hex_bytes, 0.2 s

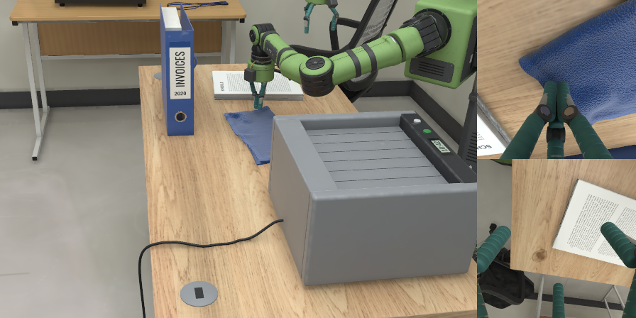R 274 614 2018, 0 100 0, -58 0 -81, 102. L 92 802 1813, 0 100 0, 34 0 -94, 2. Camera 839, 2 48 88, 100 -4 0

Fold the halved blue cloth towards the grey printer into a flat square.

80080080080080080000075A7EE7B2800800800D54
